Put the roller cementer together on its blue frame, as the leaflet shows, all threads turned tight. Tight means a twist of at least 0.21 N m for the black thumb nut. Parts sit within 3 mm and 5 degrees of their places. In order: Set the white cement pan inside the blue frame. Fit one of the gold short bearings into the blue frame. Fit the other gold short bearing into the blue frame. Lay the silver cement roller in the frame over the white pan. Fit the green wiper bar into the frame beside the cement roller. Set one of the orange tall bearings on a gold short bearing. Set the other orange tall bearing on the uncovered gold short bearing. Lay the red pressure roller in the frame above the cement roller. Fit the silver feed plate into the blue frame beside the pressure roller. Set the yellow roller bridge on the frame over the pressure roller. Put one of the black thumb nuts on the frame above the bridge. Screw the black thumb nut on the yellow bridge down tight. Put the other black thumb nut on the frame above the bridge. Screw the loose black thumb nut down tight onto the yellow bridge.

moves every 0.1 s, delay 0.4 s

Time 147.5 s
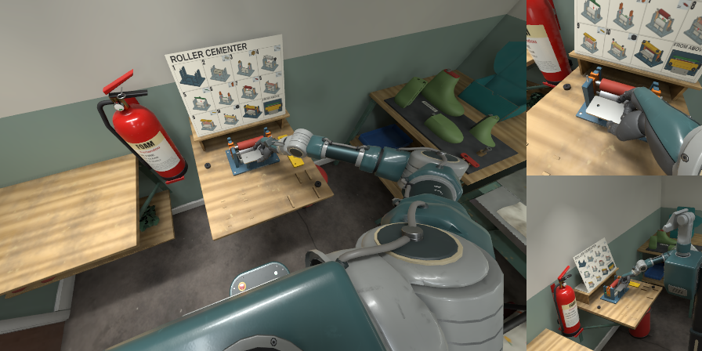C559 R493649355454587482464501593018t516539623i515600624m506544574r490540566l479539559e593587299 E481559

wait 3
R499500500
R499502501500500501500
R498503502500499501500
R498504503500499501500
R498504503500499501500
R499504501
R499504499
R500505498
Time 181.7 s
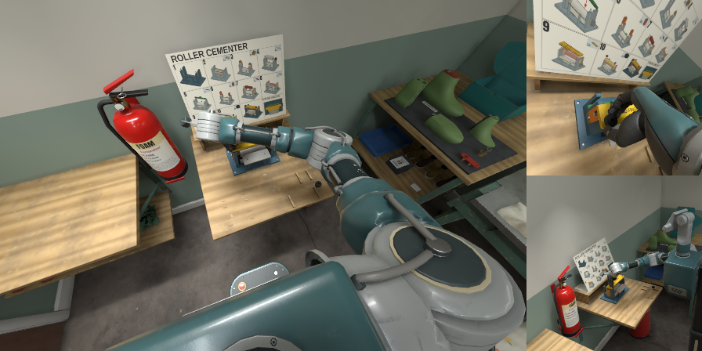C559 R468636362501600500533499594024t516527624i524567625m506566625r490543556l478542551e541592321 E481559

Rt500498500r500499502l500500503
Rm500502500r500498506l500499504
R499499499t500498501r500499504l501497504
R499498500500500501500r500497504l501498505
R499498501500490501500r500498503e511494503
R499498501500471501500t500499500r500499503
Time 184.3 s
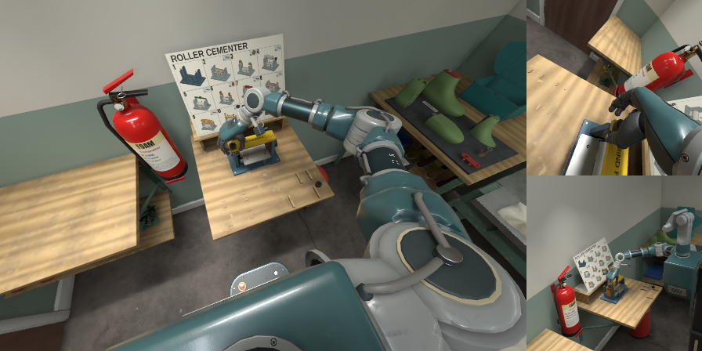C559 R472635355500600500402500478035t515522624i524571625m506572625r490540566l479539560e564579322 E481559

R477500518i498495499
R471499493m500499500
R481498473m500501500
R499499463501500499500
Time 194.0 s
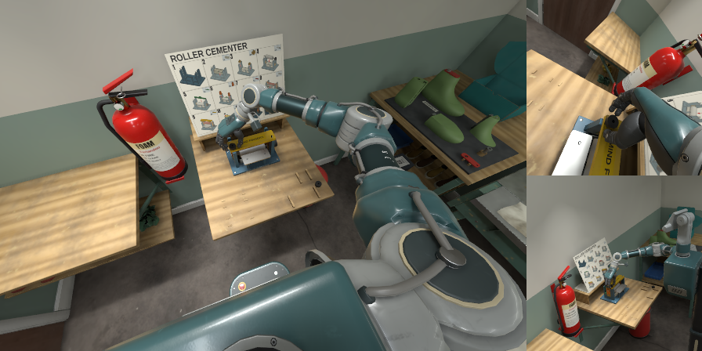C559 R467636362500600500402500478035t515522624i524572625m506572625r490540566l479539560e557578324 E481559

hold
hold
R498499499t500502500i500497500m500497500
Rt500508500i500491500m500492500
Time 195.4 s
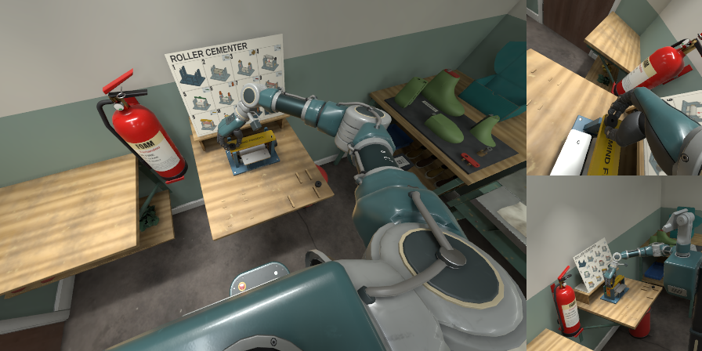C559 R467636362500600500402500478020t515529624i523564625m506564624r490540563l479539557e556578324 E481559

R498498498500513501500l500500498
R498498498501514501500e509495499
R498498498501516500500t503530488r500501498l500501498
R499498499500517500500
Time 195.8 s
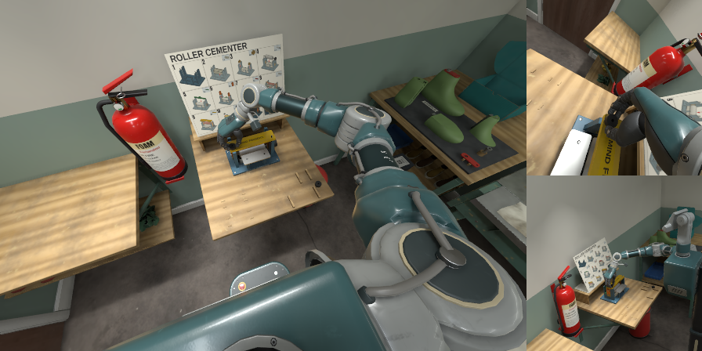C559 R467636362501600500402500482020t515529624i524563625m506563625r490540560l479539555e558577324 E481559

R499498499500519500500
R499498499500520500500t504530488r500501499l500501499
R499498499500520500500
R498498499500520500500
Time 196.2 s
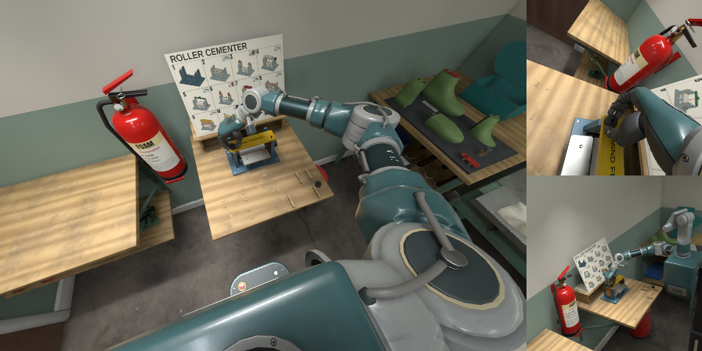C559 R467636362500600500400500503020t515528624i524563625m506563625r490540558l479540552e562576323 E481559

R498499499500520500500r499501499l500501499
R498498498501520500500
R499498498501520500500
R499499498500520500500e499501500
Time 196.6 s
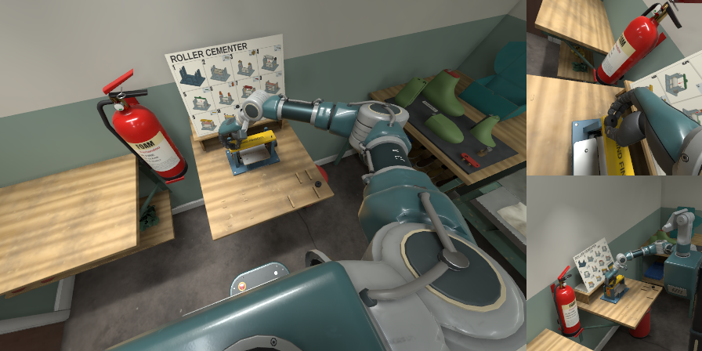C559 R467636362500600499404500529020t515528624i524563625m506563625r490541557l478541551e564574323 E481559

R499499499500520500500
R498498499500520500500
R498499498500521500500
R499498499500521500500t508530488i498486495m499486493r500501500
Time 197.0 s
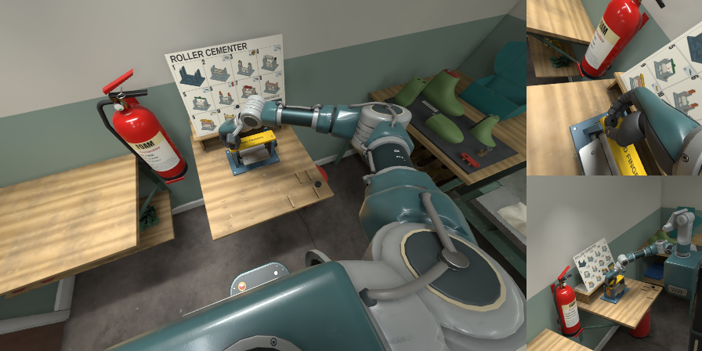C559 R467636362500600500416500554020t514529624i524563625m506563625r490542556l478542551e565575323 E481559

R499498499500521499500
R499499499500520499500
R499499499500520500500t510530488
R500499499500520500500e488505502
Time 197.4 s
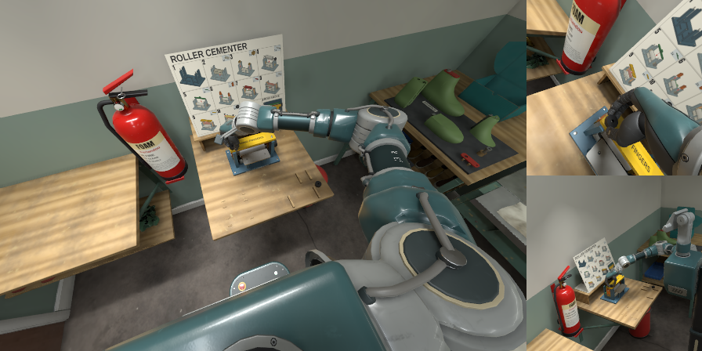C559 R467636362499600500434500575019t512529624i524562625m506564625r490542556l478542551e563577323 E481559

R500499499500521499500
R500499499500520499500
R499499499500515500500
R500499499500510500500
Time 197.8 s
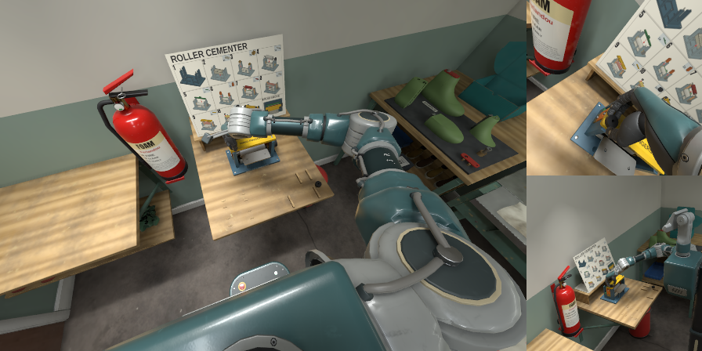C559 R467636362499600500457500590019t512529624i524562625m506564625r490543556l478542551e559580323 E481559

R500499499500508499500t511530488
R500499499500507499500
R500499499500507500500
R500499498500507500500
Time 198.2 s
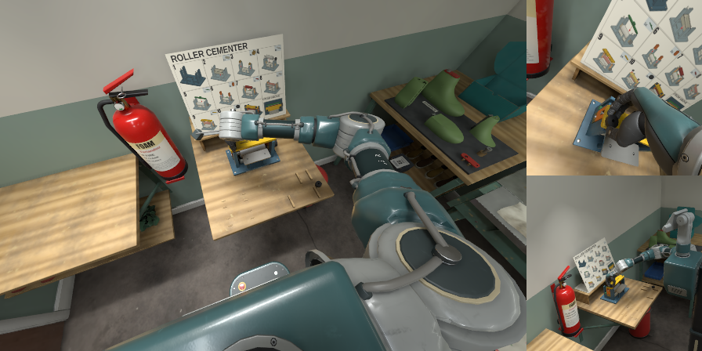C559 R467636362499600500480500598018t512529624i524561625m506564625r490543556l478542551e555582323 E481559

R500499498500508500500
R500499498500507499500t512530488
R500499498500507499500e493498502
R500499498500507500500
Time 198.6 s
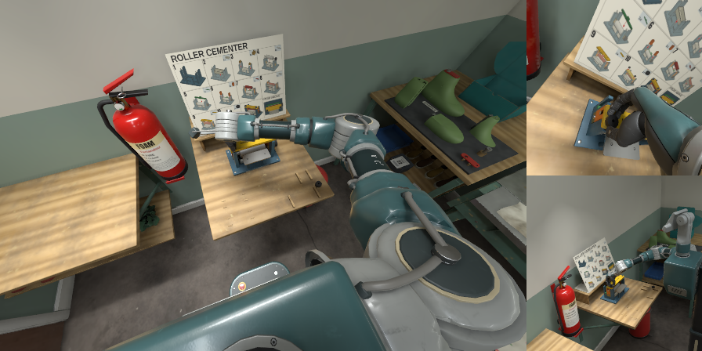C559 R467636362500600500489500599018t512529624i524562625m506564625r490543556l478542551e553583324 E481559

R500499498500499500500
hold
R500499499
hold
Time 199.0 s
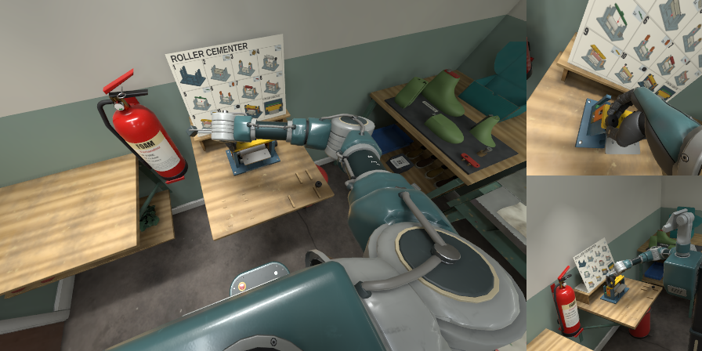C559 R467636362500600500498500600018t513530624i525562625m506564625r490543556l478542551e550583324 E481559

Rt511529488i496486495m500484493
Rt510525491i497488496m500486494
Rt504511497i499495498m500494498
Rt499500500i501500500m499500500
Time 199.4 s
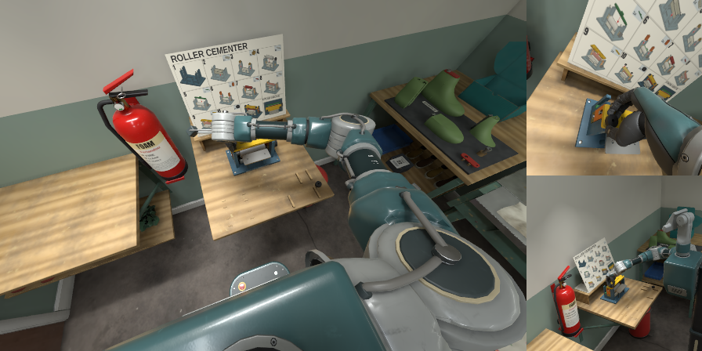C559 R467636362500600500495500600019t515530624i524562625m506564625r490543556l478542551e551583324 E481559

Rt499499500i500501500m499501500
Rt500499500i500502500m499502500
Rt501499500i500502500m500502500
Rt501496500i500505500m500504500
Rt501492500i499509500m500507500r500498503l500499501
Rt501493500m500505500r500498506l501498505
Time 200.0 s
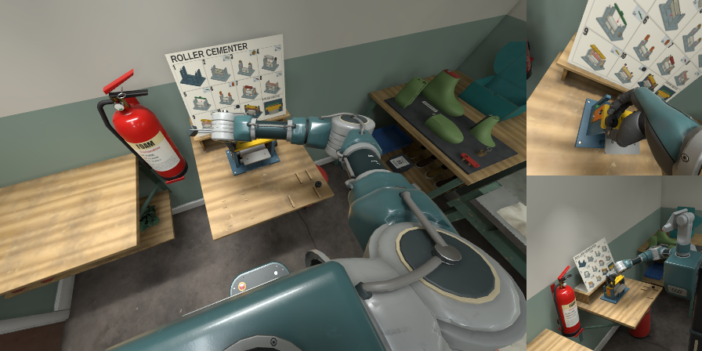C559 R467636362500600500496500600024t514527624i525565625m506566625r490543556l478542551e551583324 E481559

Rt500496500i499504500r500499505l500498504
Rm501501500r500500503l501498506
Rr500500502
Rr500500502l501499504
Rt500501500r500500502
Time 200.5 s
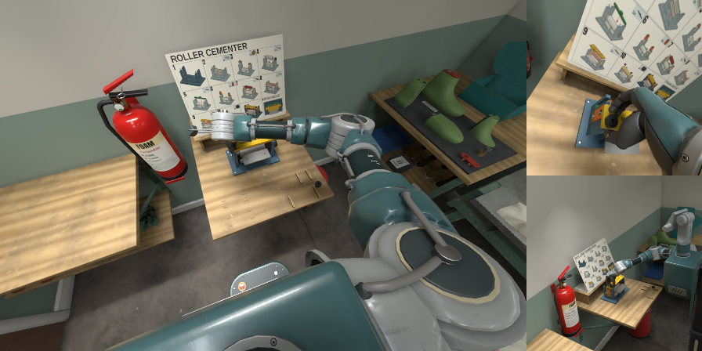C559 R467636362500600500496500600038t515520624i524573625m506573625r490541560l478540553e551583324 E481559

Rr500500502
Rr500500502
hold
hold
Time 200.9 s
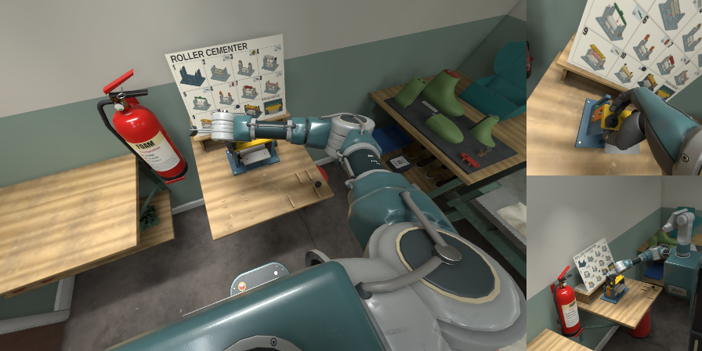C559 R467636362500600500496500600038t515520624i524573625m507573625r490541564l479539559e551583324 E481559

R499500498r500499501
hold
hold
R499499499
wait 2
R500499500
R500499500501497500500
R500499500501481500500
R500499499501463500500
R501499500500452500500
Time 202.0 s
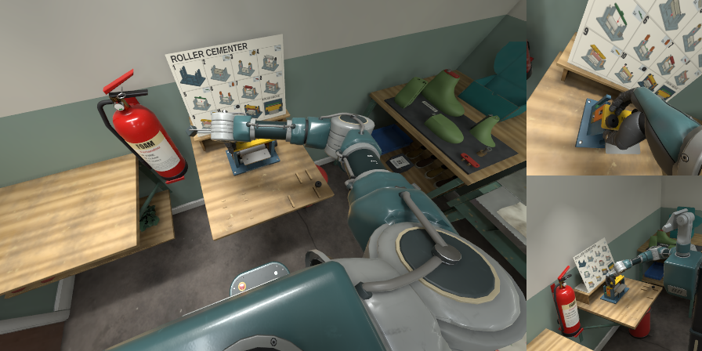C559 R467636362500600500496500600038t515520624i524573625m507573625r490540566l479539559e551583324 E481559

R501498500500453500500
R499498500501469501500
R499499499501487501500
hold
